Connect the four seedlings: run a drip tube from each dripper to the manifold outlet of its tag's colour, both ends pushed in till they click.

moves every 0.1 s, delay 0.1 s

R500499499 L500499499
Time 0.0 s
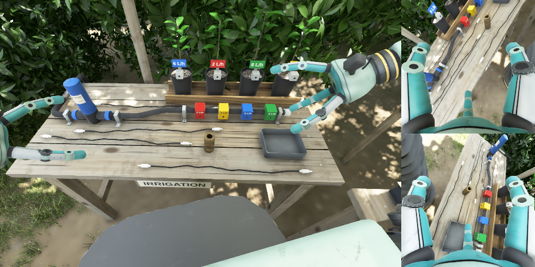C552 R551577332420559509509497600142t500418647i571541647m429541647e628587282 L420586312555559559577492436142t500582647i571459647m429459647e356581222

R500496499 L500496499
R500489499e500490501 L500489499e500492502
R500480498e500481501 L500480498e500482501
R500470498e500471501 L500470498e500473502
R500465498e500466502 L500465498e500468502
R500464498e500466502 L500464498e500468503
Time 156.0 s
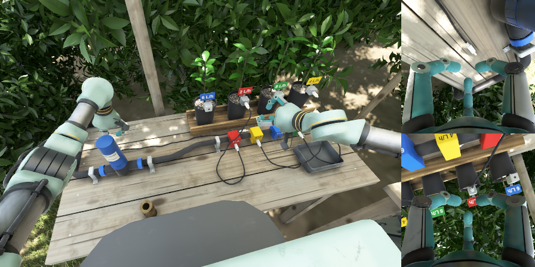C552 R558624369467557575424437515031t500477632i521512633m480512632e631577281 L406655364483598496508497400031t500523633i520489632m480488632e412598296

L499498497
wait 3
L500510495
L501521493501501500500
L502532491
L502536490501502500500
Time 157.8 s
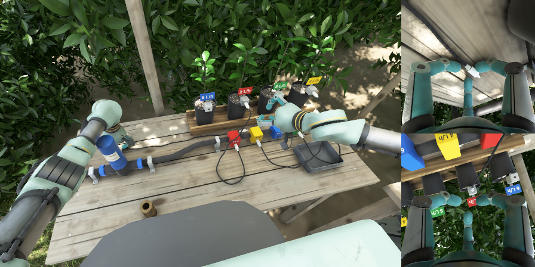C552 R558624369467557575424437515031t500477632i521512633m480512632e631577281 L406674362483598498506499400031t500523633i520489632m480488632e415604293

L500501496499500499500t500497500i497502500m503502500
Lt500496500i496502500m504502500
Lt500496500i496502500m504502500
Lt500496500i496502500m504502500
Lt500497500i496502500m504502500
Lt500496500i496502500m504502500
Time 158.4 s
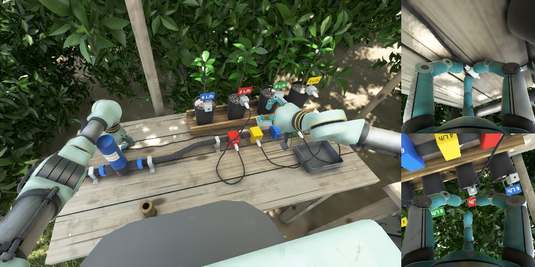C552 R558624369467557575424437515031t500477632i521512633m480512632e631577282 L406675362483599497506498400020t500518633i516491632m485491632e415603294

Lt500496500i496502500m504503500
Lt500501500i496503500m504503500
Lt500492494i489507492m511507492
Lt500483488i480512482m520512481
L500499497t500477482i475515473m525516471
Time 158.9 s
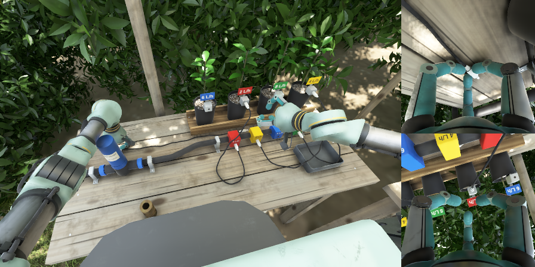C552 R558624369467557575424437515031t500477632i521512633m480512632e631577282 L406675362483599497506498400009t500516632i509494631m491493632e415603294

L500491497i478515475m521516475
L500479497t500481487i481513481m516515482
L500461498t500485490i484511485m512514486
L499444499
L499431500501500501500m512514485
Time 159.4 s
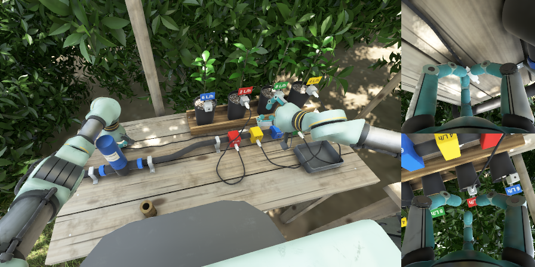C552 R558624369467557575424437515031t500477632i521512633m480512632e631577281 L407671361483599497506498400006t500513631i508493631m497491630e414604293

L498424501t500484489i483512483m513515483e487479506
L498420502502500501500t500482487i481514480m515516480
L498419503t500480486i479515477m517517477
L498419504502501501500t500480484i478515475m518518475e489462515
L497419503503501502500e480452513
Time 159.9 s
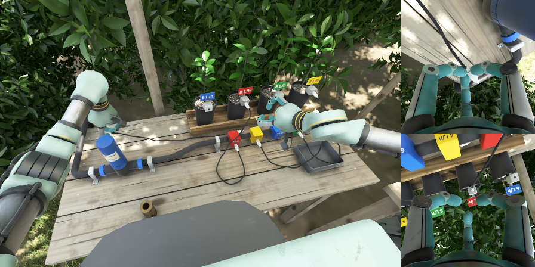C552 R558624369467557575424437515031t500477632i521512633m480512632e631577281 L407640363483598499506500400006t500513631i508493631m497491630e408595295

L493423499507502505500t500481486i479515477m517517477e465449503
L488429493512503508500t500483489i482513482m514515483e453450492
L484442486517504510500i481514481m515516482e448463480
L482454482520505512500i481513482
L481465480522505512500t500482488i481514481
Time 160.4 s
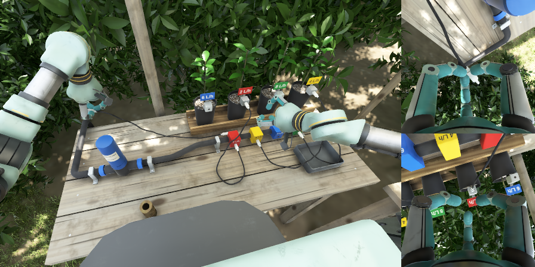C552 R558624369467557575424437515031t500477632i521512633m480512632e631577281 L403613363474596513502514401006t500513631i508493631m497491630e391578291

L481470481522505513500t500484490i483513484m513515484
L481472481523505513500
L481473482522505513500i482513483
L481474483522505513500
L482476484520505512500
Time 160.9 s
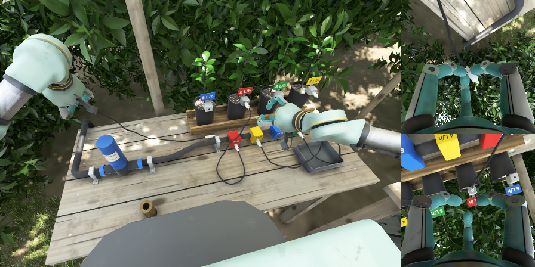C552 R558624369467557575424437515031t500477632i521512633m480512632e632577281 L395602357460582542491542410006t500513631i508493631m497491631e378581279

L484479485518504511500
L487482487515504509500
L490487490511503507500
L493490493508502505500
L496494495505501503500
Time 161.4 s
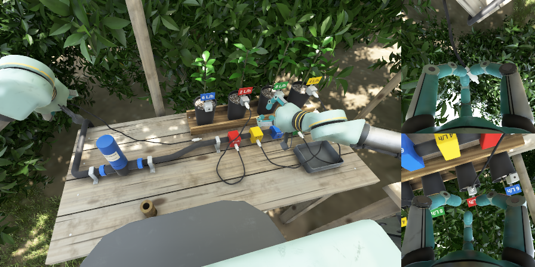C552 R558624369467557575424437515031t500477632i521512633m480512632e632577282 L390595353453565560480558421006t500513631i508493631m497491631e373584271

L498496497
hold
hold
hold
hold
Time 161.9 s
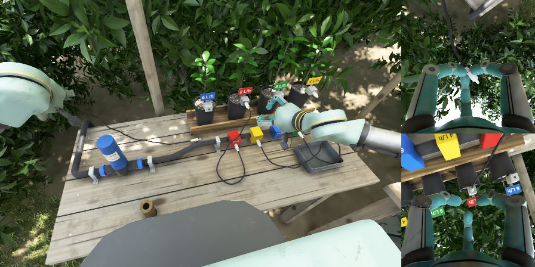C552 R558624369467557575424437515031t500477632i521512633m480512632e632577282 L389594353453562562478560423006t500513631i508493631m497491631e372585269

hold
L500499499
hold
hold
L500499499
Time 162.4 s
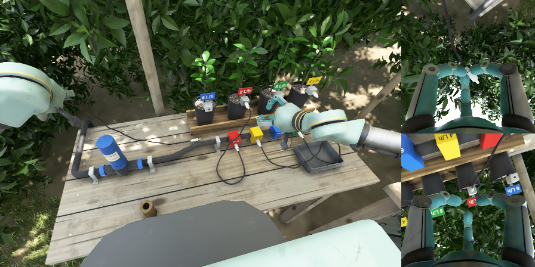C552 R558624369467557575424437515031t500477632i521512633m480512632e632577282 L389594353453562562478560423006t500513631i508493631m497491631e372585270

R500498499 Le503505503
Re500505502 Le503506504
Re501507502 Le502508506
Re501510502 Le501509507
Re501513502 Le501509508
Re501514501 Le501509509
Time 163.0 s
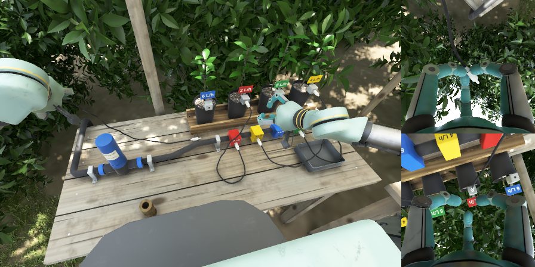C552 R558621369467557575424437515031t500477632i521512633m480512632e632575282 L389590353453563562478560423006t500513631i508493631m497491631e373584271

Re501514501 Le501508508
R500498498e501512502 Le501507507
Re500509502
hold
hold
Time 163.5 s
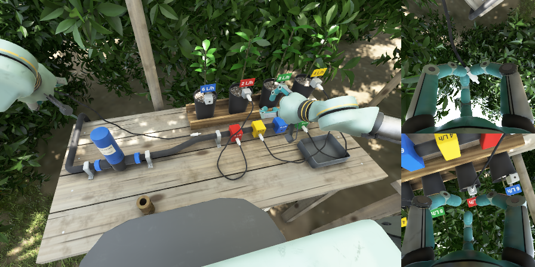C552 R558613369467557575424437515031t500477632i521512633m480512632e633571282 L389582353453562562478560423006t500513631i508493631m497491631e372578273

hold
hold
hold
B500501500
B501510500
B503525500
